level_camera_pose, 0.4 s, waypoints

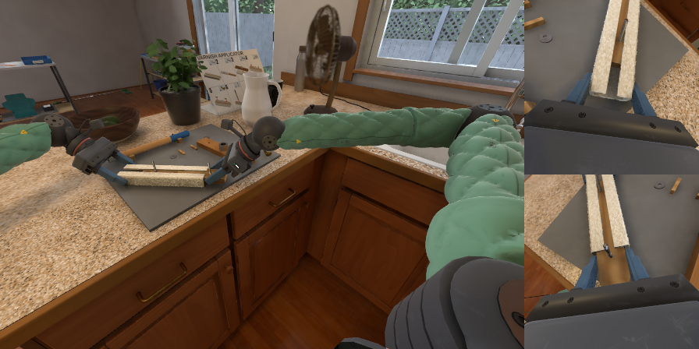R -143 369 528, -78 63 3, 5 0 100, 48. L -394 377 540, 76 65 -4, -5 0 -100, 65. Base. Camera 406, 0 57 82, 100 0 0
R464592382422563503505500600048 L402594385576565496495500400065 B500500500

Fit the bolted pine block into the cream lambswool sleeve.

R465592382422563503504500600062 L401594385576565496495500400055
